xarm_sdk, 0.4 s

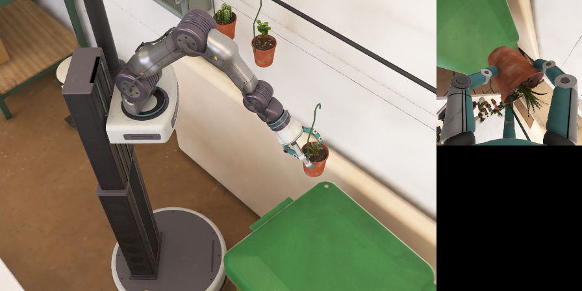R 532 -194 1221, 59 -25 -77, 71 -30 64, 63, tips 0 -26 122, 39 23 123, -37 22 123. Camera 390 -1093 2403, -7 62 -78, 100 4 -6
arm.set_servo_cartesian([532.4, -194.5, 1221.4, 140.2, -0.1, 67.4])
arm.set_gripper_position(449)
arm.move_thumb(0.0, -26.2, 121.9)
arm.move_index(39.2, 22.6, 123.3)
arm.move_middle(-37.3, 21.6, 123.2)

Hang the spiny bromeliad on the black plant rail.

arm.set_servo_cartesian([583.0, -156.3, 1299.8, 141.8, -0.4, 73.1])
arm.set_gripper_position(345)
arm.move_thumb(0.0, -21.2, 119.9)
arm.move_index(17.2, 17.6, 120.3)
arm.move_middle(-16.3, 16.6, 120.2)
